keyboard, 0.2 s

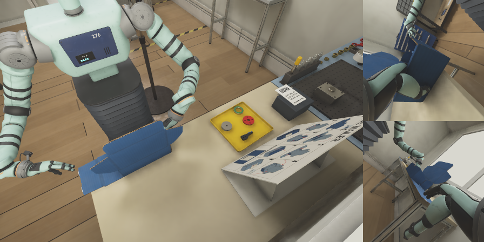R -504 688 255, 56 83 3, 83 -56 4, 81, tips 13 -11 103, 18 89 104, 4 90 105. L -90 664 376, 6 95 -32, 88 10 47, 4, tips 12 -37 102, 18 -52 105, 4 -53 104. Base. Camera 1463, -3 81 58, 100 4 0

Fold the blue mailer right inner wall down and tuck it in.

R> a6 f21 s1 e1 l1 L> x3
